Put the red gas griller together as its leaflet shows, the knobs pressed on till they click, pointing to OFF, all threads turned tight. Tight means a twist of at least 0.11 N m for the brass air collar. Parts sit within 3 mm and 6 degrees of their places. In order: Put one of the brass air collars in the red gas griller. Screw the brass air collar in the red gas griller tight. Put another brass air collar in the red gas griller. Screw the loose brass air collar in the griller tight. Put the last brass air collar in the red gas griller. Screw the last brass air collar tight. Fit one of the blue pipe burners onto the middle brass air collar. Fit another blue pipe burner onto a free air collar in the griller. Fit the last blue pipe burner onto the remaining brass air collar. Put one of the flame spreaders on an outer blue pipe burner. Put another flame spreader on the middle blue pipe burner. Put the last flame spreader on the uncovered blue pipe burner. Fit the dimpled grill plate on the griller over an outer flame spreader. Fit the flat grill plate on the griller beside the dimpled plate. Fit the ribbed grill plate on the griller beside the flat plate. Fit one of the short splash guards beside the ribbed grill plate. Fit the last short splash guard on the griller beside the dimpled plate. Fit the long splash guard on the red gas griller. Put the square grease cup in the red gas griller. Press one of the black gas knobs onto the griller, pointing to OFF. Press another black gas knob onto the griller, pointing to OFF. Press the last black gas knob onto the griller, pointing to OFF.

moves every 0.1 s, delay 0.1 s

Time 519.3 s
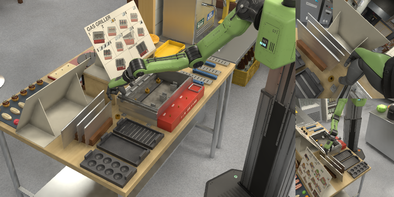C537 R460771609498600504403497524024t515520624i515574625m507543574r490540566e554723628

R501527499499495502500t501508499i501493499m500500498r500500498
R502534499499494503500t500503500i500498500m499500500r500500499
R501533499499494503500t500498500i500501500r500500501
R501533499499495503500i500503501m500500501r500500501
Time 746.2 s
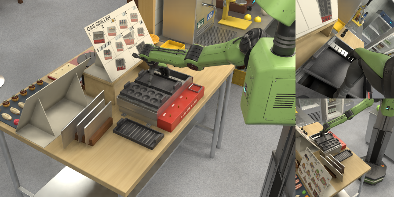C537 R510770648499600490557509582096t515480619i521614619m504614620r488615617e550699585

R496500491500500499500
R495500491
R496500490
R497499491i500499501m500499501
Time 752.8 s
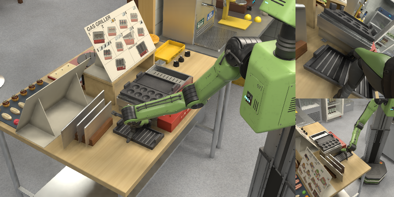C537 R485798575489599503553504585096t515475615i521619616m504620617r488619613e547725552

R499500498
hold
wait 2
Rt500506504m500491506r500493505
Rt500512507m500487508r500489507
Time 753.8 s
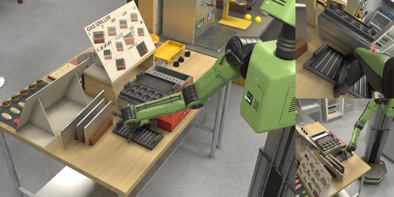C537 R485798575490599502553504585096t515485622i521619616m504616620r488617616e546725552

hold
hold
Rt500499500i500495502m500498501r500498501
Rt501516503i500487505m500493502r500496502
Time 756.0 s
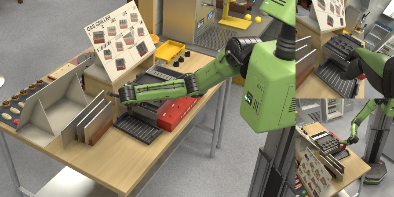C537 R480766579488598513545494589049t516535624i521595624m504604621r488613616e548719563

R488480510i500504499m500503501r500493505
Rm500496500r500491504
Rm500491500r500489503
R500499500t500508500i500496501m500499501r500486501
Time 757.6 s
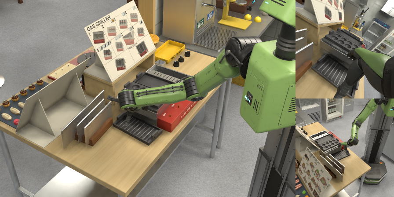C537 R483775576491599510550496587096t513475617i521620616m504619618r488619614e547721560

R503535496496503500500t502500499
R501521498
hold
hold
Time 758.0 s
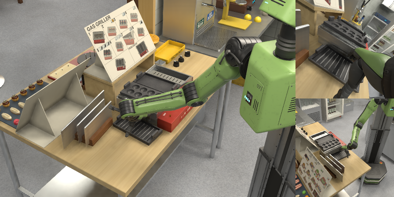C537 R484787574492599506553500585096t515475615i521619616m504619618r488620614e547724554

hold
R499489501501500500500
R498478502502500500500
R494470504503500501500
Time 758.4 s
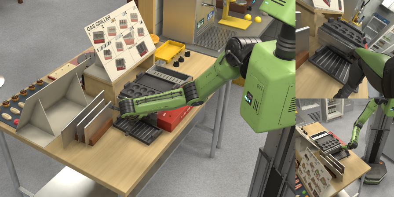C537 R484784575492599507553499585096t515475615i521619616m504619618r488620614e547724555

R492467507504500502500
R489468509504499503500
R489473509503499503500
R493484506502499502500
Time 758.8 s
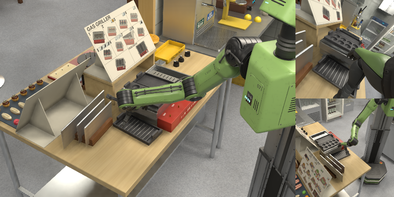C537 R480771578488599512553496585096t515475615i521619616m504620618r488620614e546721559

R498494502501500501500
hold
hold
B500500499
B500500493
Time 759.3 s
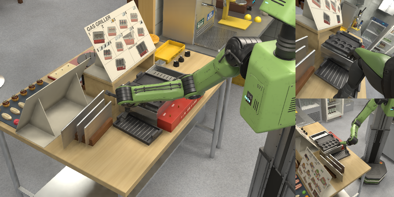C537 R479768579487598513553495585096t515475615i521619616m504620618r488620614e545719561

B500500484
B500500482
hold
hold
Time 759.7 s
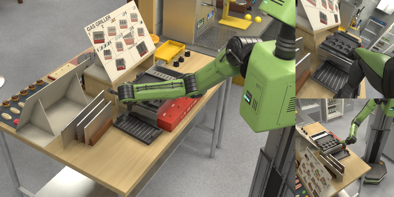C537 R482768583487598514556495583096t515475615i521619616m504620618r488620614e548719563

hold
R499519499498502500500 B500500500
R500538500496504501500
R500546500495504500500
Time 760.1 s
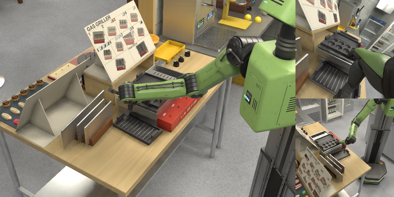C537 R483771584488598513557496582096t515475615i521619616m504620618r488620614e548720562

R500539500495503500500
R500535500496501500500m499497502r499498501
R498503504499500500500t500498499i500501499m497499502r497498501 B500500500
R494502504m494500502
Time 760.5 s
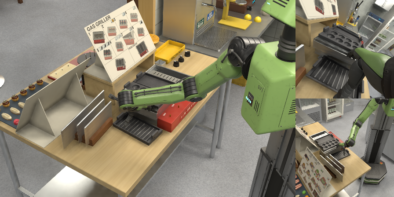C537 R484779583490599512560496580096t515475615i522619616m511620615r491622612e546721559

Rm495505499r497503498
R495508497i501508497m496508499r499506497
Ri501509496m496509498r499506497
R496507499i500508496m495509498r500505498
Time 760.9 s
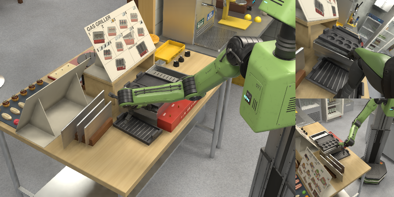C537 R484777585490599512560496580096t515473614i521616617m506616618r487618614e546720560

R497507500i500508496m494508498r500504498
Ri501507496m495507498
Rm495507498
Ri502507496r501502499
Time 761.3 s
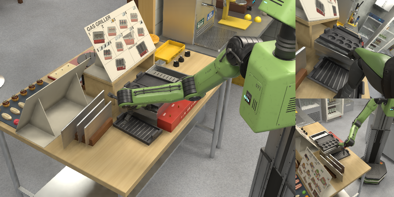C537 R483777584490599512560497580096t515473614i520619616m504619617r486622612e546720560

Rt500502501i502504498m496505499r501500500
R498499498t500503501i501500500m499500500r501493505
R496489495t500506503i501497502m500499501
R488493486497500502500t500499500i500500501m501500500r501499500
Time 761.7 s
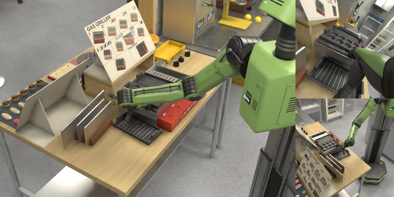C537 R483777584490599511560497580096t515475615i521619615m503620617r487619615e546720560

R481507476493500503500t500498499r500503498
R476520470491501502500t500498499
R474524468490501502500
R477525473491500502500
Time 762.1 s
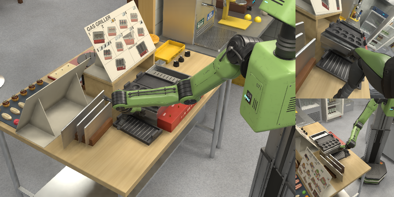C537 R475780574487599502561506579096t515475615i521619616m504619617r487620614e540721554

R483525479493500503500
R489523487495500502500
R494521492496500502500
R496514495
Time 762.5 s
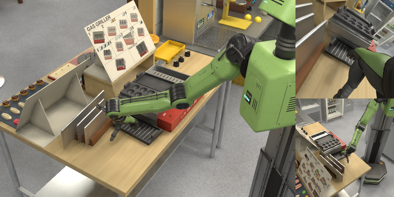C537 R468790566485598492560516578096t515475615i521619616m504619617r487620614e532719545

R496507495498500501500
R495501493
R495499490499500501500
R495499489499500502500i500499500
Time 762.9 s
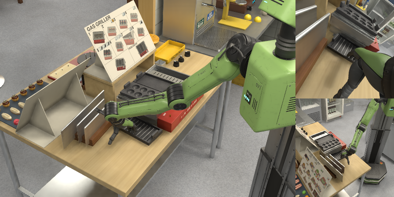C537 R466793563483598489560518578096t515475615i521620616m504620617r487620614e529718542

R494499488498500502500
R494499488
R494499488498500501500m499498501
R496499492
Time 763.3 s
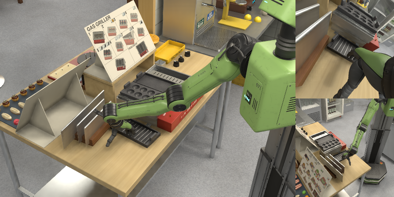C537 R464793558481597487560522577096t515475615i521619616m504621617r487620614e529718540

Ri500499500
R501494501501500499500m500498501
R503485504502500499500
R510483513504500498500
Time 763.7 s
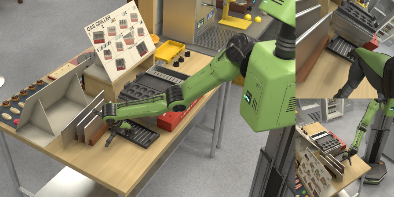C537 R463792557481597487560522577096t515475615i521618616m504620618r487620614e528718539

R519487523506500497500m500500499
R525494530507500496500m500501499
R527499532507500496500
R524501529506500496500
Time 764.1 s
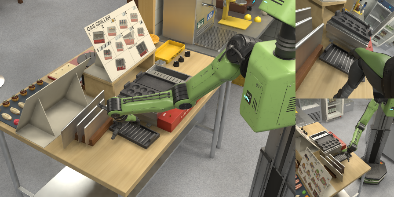C537 R472786568486599496560512579096t515475615i521618616m504619617r487620614e535721546

R521501525505500497500
R514500516504500498500
R507500507
hold
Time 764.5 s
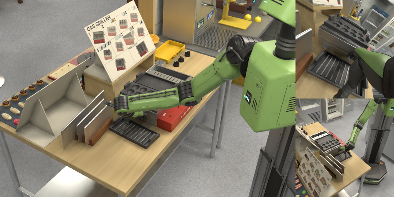C537 R479787577489599502561505579096t515475615i521618616m504619617r487620614e541722552

R501500500
hold
B500500505
B500500513
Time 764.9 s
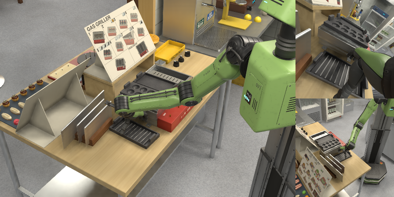C537 R480787577490599503561504579096t515475615i521618616m504619617r487620614e541722553

B500500518
B500500512
hold
hold
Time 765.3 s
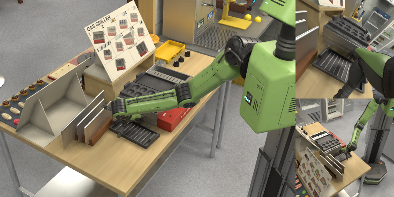C537 R476787572490599502558504582096t515475615i521618616m504619617r487620614e539722550

hold
hold
hold
hold
